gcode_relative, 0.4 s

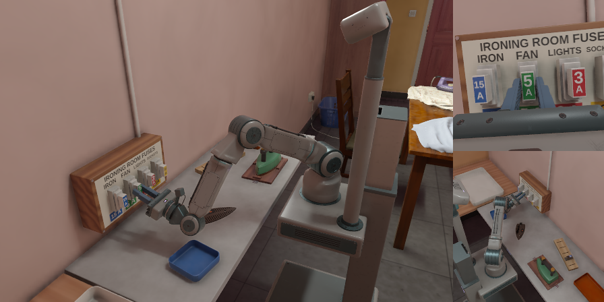R 598 451 195, 94 0 35, 0 -100 0, 24. Base. Camera -120 1206 816, 40 -81 -43, -90 -44 -2

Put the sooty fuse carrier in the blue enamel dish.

G91 G1 X0.0 Y0.0 Z0.0 A0.0 B0.0 C0.0 S38.0
M100 (base) -0.4 0.0 0.1
